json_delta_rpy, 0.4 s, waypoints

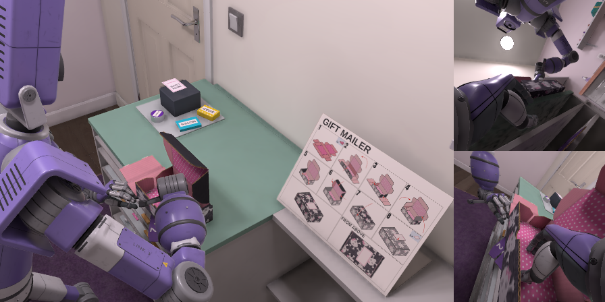R 394 -25 818, 7 -2 -100, 40 91 1, 46, tips 15 17 124, 21 77 125, 4 77 126, -13 78 122. L 335 140 748, 60 -78 -17, 5 25 -97, 28, tips 15 -26 124, 20 -69 125, 4 -69 125, -12 -69 122. Base. Camera -14 -875 1817, 45 63 -64, 82 -57 1

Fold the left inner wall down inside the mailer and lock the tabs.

{"right": {"position": {"x": -0.9, "y": -4.2, "z": -12.9}, "rotation": {"roll": -0.6, "pitch": 0.3, "yaw": -0.2}, "grip": 0.53, "thumb": {"thumb_x": 0.9, "thumb_y": -4.9, "thumb_z": 0.2}, "index": {"index_x": -0.1, "index_y": 0.8, "index_z": 0.4}, "middle": {"middle_x": 0.0, "middle_y": 0.1, "middle_z": 0.0}, "ring": {"ring_x": -0.3, "ring_y": -0.2, "ring_z": 0.1}}, "left": {"position": {"x": 0.2, "y": -0.4, "z": -0.8}, "rotation": {"roll": 0.1, "pitch": 0.1, "yaw": 0.0}, "grip": 0.30, "thumb": {"thumb_x": -0.1, "thumb_y": 0.9, "thumb_z": 0.1}, "index": {"index_x": 0.5, "index_y": -1.0, "index_z": 0.0}, "middle": {"middle_x": 0.0, "middle_y": -1.0, "middle_z": 0.0}, "ring": {"ring_x": -0.8, "ring_y": -2.1, "ring_z": -0.5}}}
